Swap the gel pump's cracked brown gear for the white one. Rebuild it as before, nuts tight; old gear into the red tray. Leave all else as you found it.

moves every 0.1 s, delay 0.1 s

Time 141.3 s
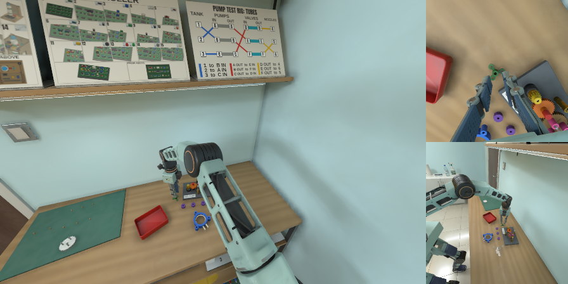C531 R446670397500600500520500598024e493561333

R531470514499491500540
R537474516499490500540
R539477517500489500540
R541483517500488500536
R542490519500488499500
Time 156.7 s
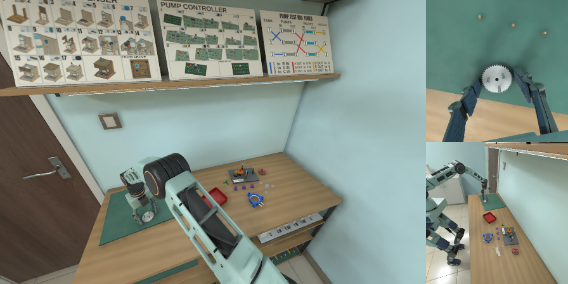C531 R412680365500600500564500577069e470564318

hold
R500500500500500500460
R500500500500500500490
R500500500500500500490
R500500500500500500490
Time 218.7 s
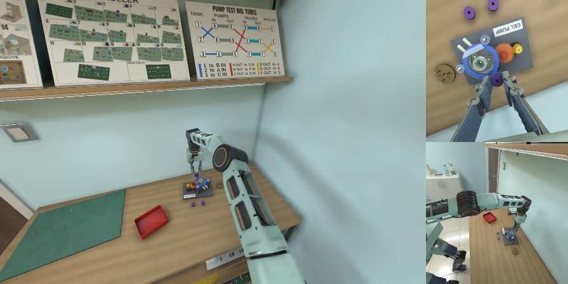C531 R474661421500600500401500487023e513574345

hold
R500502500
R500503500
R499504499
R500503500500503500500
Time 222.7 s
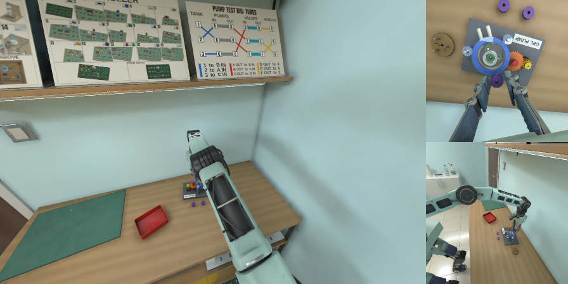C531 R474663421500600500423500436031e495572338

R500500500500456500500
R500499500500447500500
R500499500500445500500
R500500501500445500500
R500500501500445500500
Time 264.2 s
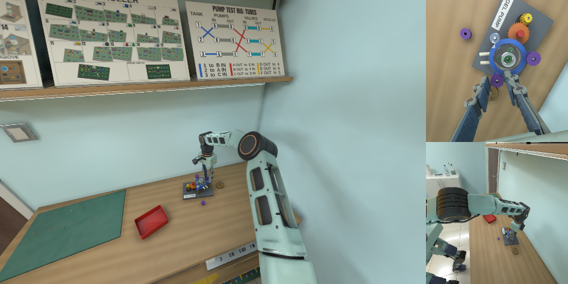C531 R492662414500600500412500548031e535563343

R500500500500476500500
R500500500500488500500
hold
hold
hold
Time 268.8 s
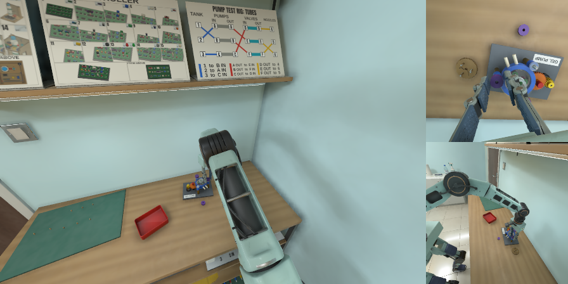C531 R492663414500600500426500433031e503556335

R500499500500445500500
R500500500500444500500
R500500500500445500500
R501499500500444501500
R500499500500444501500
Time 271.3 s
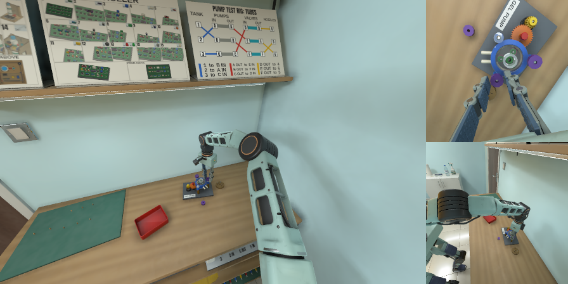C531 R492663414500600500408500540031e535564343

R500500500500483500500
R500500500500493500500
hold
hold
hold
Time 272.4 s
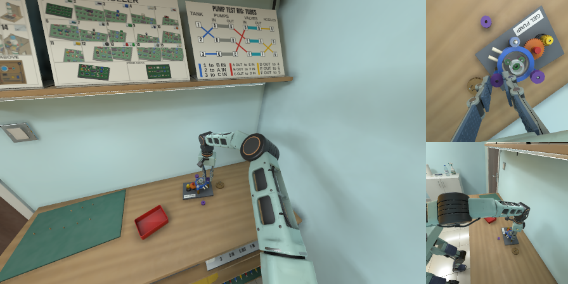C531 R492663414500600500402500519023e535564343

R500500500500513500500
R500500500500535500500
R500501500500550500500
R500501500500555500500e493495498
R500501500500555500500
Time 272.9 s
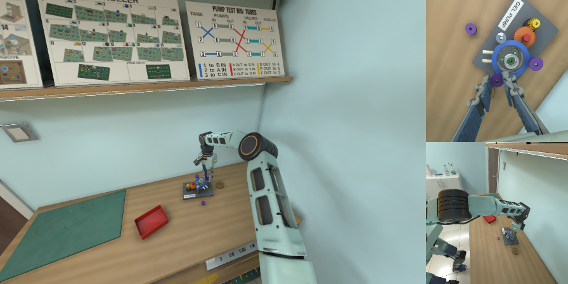C531 R492663414500600500426500567023e532562343

R500501500500555500500
R500501499500556500500
R500501499500556500500
R500501499500556499500
R500501499500556499500
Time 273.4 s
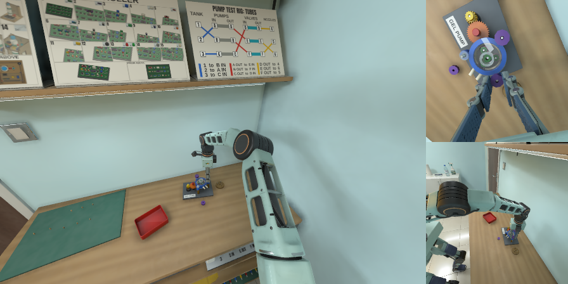C531 R492663414500600500520500598023e527558341

R500501499500556500500
R500501499500555500500e491497499
R500501499499556500500
R500501499499555500500
R500501499499555500500
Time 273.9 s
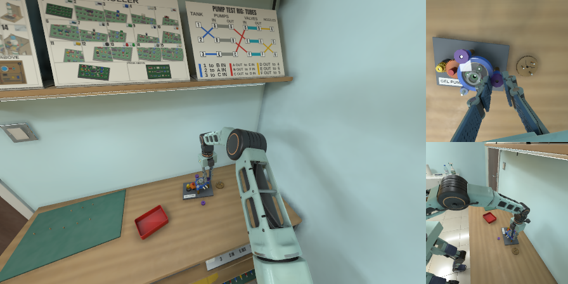C531 R492663414500600500595500531023e521556339

R500501499500555500500
R500501499500555500500
R500501499499556500500
R500501499499556500500
R500501499500556499500
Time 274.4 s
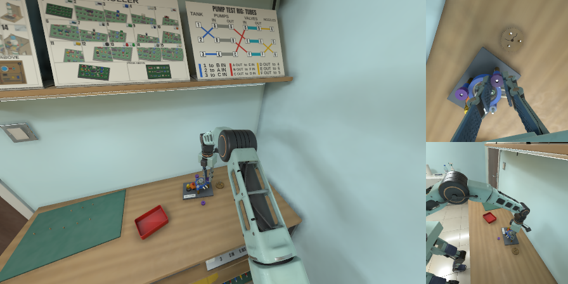C531 R492663414499600500575501434023e513555338

R500501499500555499500
R500501499500555500500
R500501499500555500500
R500501499499556500500e489503498
R500501499499554500500
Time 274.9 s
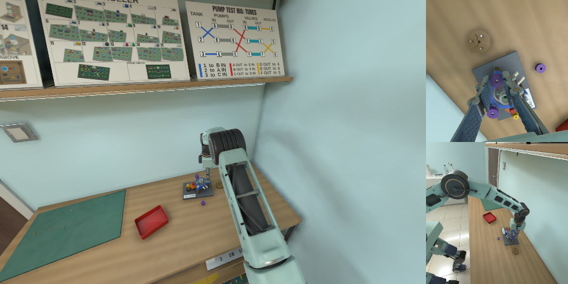C531 R492663414500600501481500402023e506555336

R500501499499549500500
R500501499499541500500
R500501499499530500500
R500501499499519500510
R500501499499508500508
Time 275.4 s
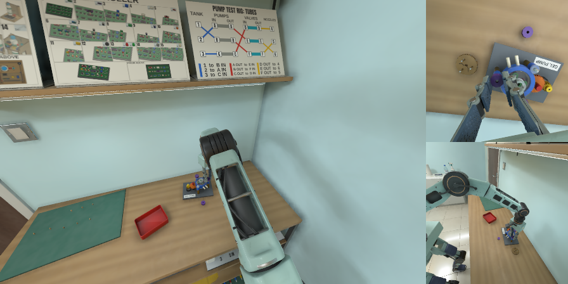C531 R492663414500600500419500441023e502556334

R499501500500501500500
R500500501
R500499501500487500500
R500499500500465500500
R500500500500450500500
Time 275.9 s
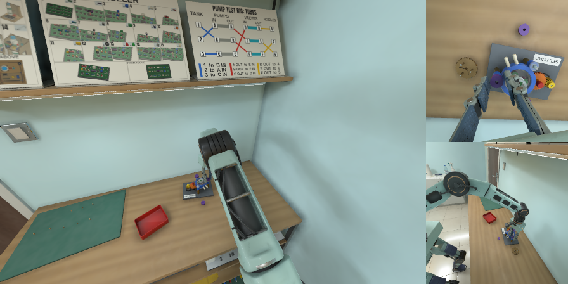C531 R492663414500600500426500433031e503556335

R500500500500445500500
R500499501500445500500
R500499500500444500500
R500499500500444500500
R500500500500445500500e517500505
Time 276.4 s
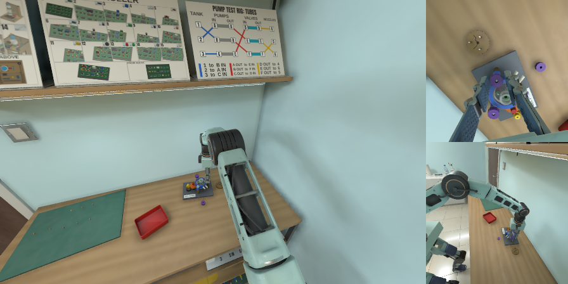C531 R492663414500600500519500402031e510555336

R500500501500445500500
R501500500499444500500
R500500500499444500500
R500500500500445501500
R500500500500444501500
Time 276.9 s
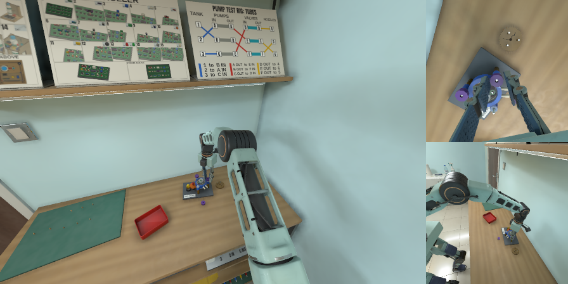C531 R492663414500600500594500467031e518555339

R500500500500445500500
R500501500500444500500
R500501500500445500500
R500500500500444500500
R500500500500444500500
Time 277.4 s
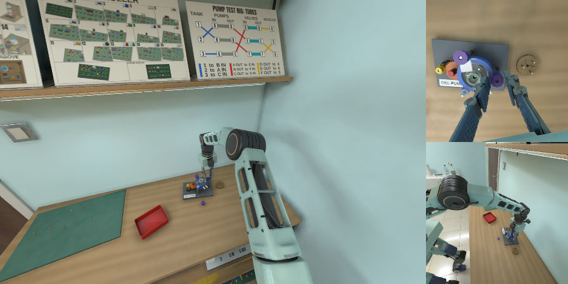C531 R492663414500600500576500565031e524557340

R500500500500445500500
R500500500500444500500
R500500500500444500500
R500500500500445500500
R500500500500444500500e512509505
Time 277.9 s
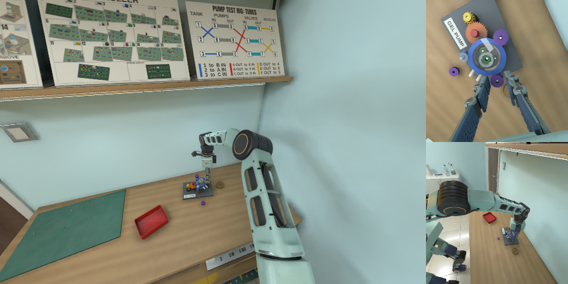C531 R492663414500600500483500599031e530560342

R500500500500444500500
R500500500500447500500
R500500500500450500500
R500501500500459500500
R500500500500469500500
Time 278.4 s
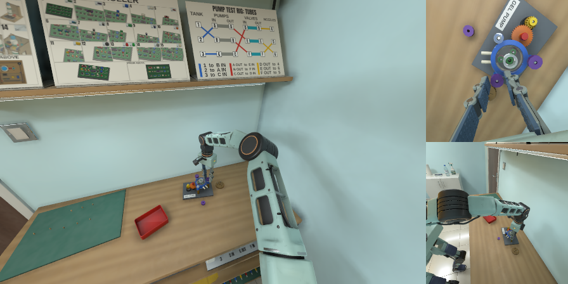C531 R492663414500600500409500541031e535564343

R500500500500482500500
R500500500500493500500
hold
hold
R500500500500500500469
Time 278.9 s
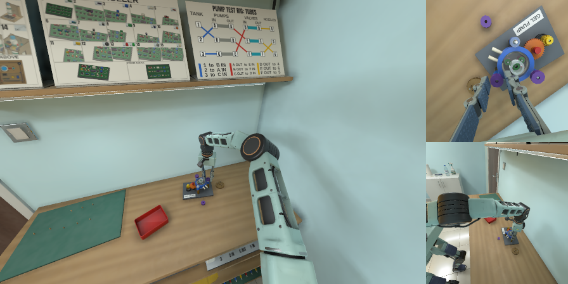C531 R492663414500600500402500519031e535564343

hold
hold
hold
hold
hold
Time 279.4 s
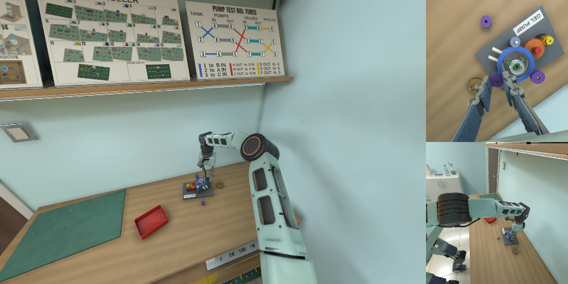C531 R492663414500600500402500519023e535564343

R500500500500504500500
R500500500500523500500
R500501500500544500500
R500501500500554500500e493495498
R500501500500556500500
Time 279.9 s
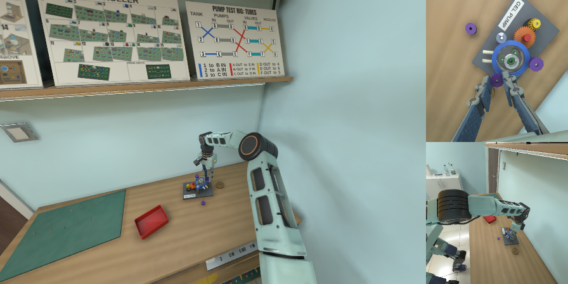C531 R492663414500600500426500567023e533562343

R500501500500555500500
R500501500500555500500
R500501499500556500500
R500501499500556500500
R500501499500556500500
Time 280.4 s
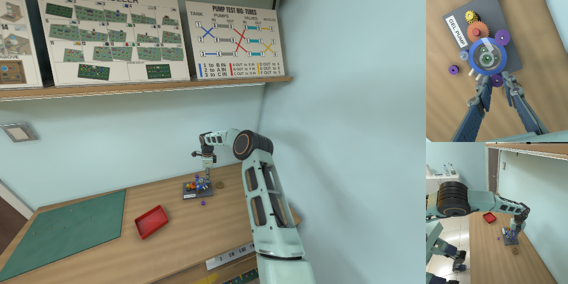C531 R492663414500600500520500598023e527559341

R500501499500556499500e490497498
R500501499499556499500
R500501499499556500500
R500501499500555500500
R500501499500556500500
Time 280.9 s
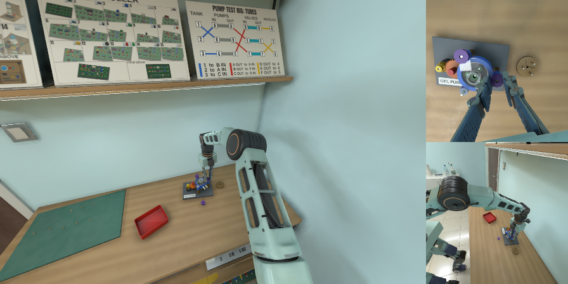C531 R492663414500600500595500532023e522556340

R500501499500556500500
R500501499500556500500
R500501499500555500500
R500501499500556500500
R500501499500556500500
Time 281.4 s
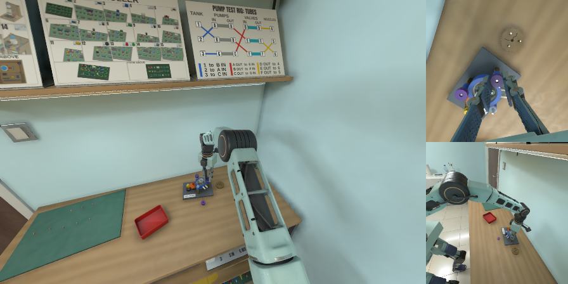C531 R492663414500600500575500434023e514555338

R500501499500555500500
R500501499500555500500
R500501499500556500500
R500501499500556500500e489501498
R500501499500555500500
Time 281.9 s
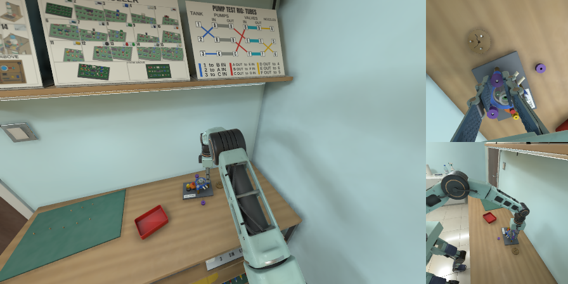C531 R492663414500600500480500402023e507555336

R500501499499551500500
R500501499499547500500
R500501499500536500500
R500501499500524500510
R500501499499513500508
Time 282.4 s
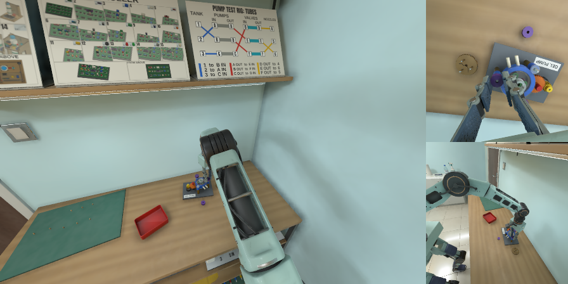C531 R492663414500600500419500442025e502556334

hold
hold
R500500501501496500500
R500500501500478500500
R500500500500459500500
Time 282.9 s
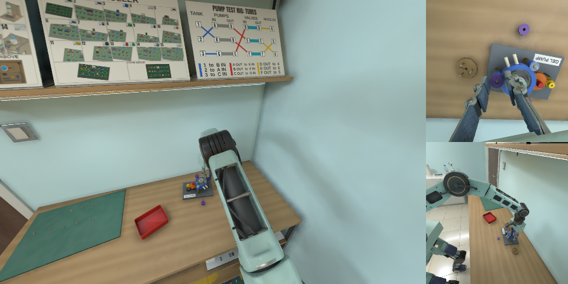C531 R492663414500600500425500434031e503556335

R500500500500451500500
R500499500500450500500
R500499500500450500500
R500499500500449500500
R500500500500448500500
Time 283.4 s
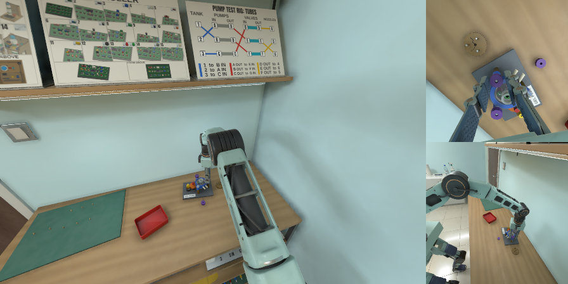C531 R492663414500600500508500400031e508555336

R500500501500449500500
R500500500500450500500
R500500500500449501500e516501505
R500500500499449501500
R501500500500449500500
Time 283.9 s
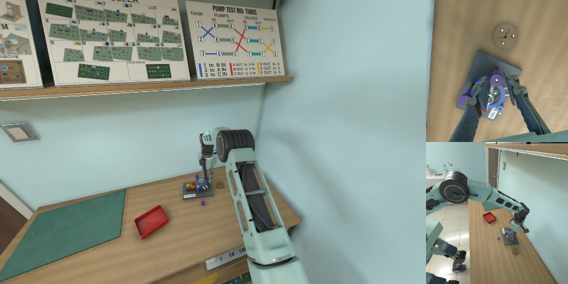C531 R492663414500600500586500449031e516555338

R500500500500449500500
R500499500500449500500
R500500500500449500500
R500501500500449500500
R500501500500449500500
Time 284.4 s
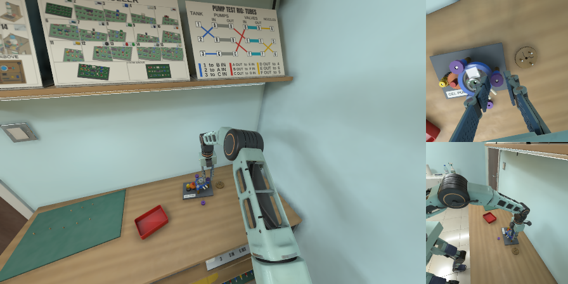C531 R492663414500600500591500542031e522556340

R500500500500450500500
R500500500500451500500
R500500500500454500500
R500500500500465500500e510505504
R499500500500477500500
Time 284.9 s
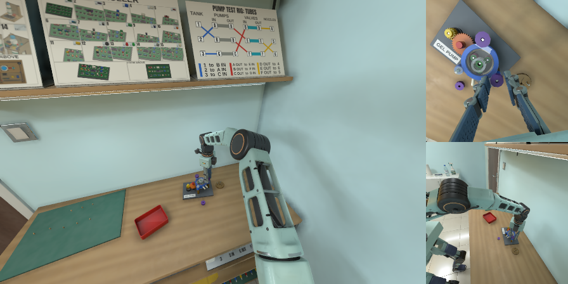C531 R492663414500600500529500596031e527559341

R500500500500488500500
hold
hold
hold
R500500500500500500469
hold
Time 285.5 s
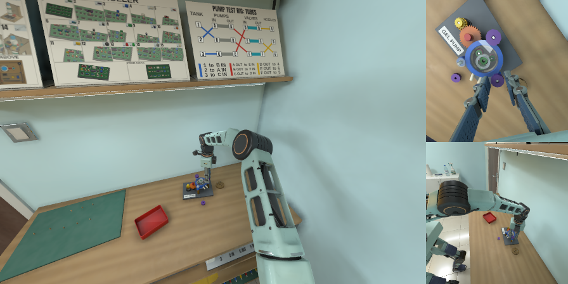C531 R492663414500600500519500598031e528559341

hold
hold
hold
hold
R500500500500512500500
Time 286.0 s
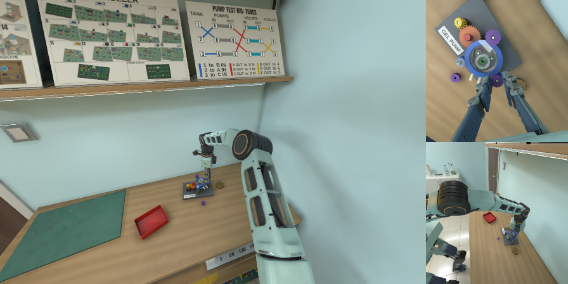C531 R492663414500600500519500598023e528559341

R500500500500531500500
R500501499500544500500
R500501499500549500500
R500501499500550500500
R500501499500549500500
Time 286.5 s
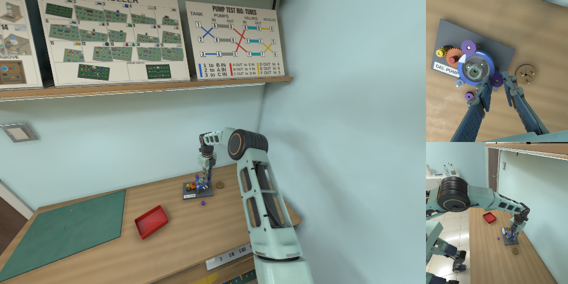C531 R492663414500600500582500558023e523557340

R500501499500549500500
R500501499500550500500
R500501499500550500500
R500501499500549500500
R500501499500550500500e492499498
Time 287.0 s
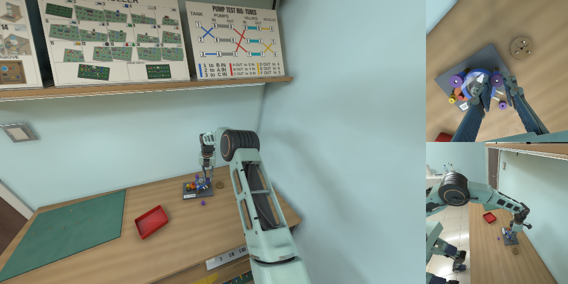C531 R492663414500600500595500470023e516555338

R500501499500550500500
R500501499500550500500
R500501499500550500500
R500501499500549500500
R500501499500550500500
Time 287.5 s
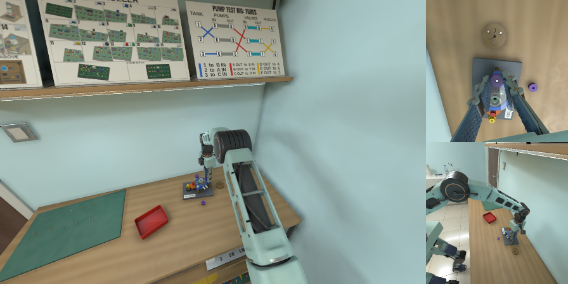C531 R492663414500600500533500406023e511555337

R500501499500547500500
R500501499500544500500
R500501499500538500500
R500501499500532500500
R500501499500525500500
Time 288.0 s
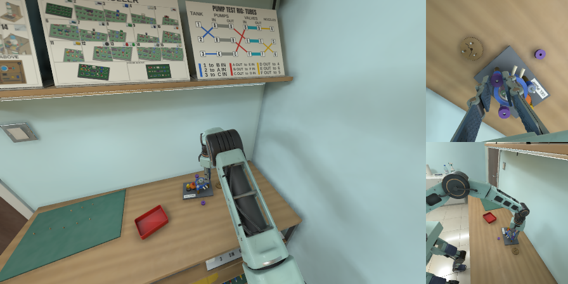C531 R492663414500600500460500408023e506555336

R500501499500520500500
R500501499500515499500
R500501499499511499500
R500501499499508500500
hold
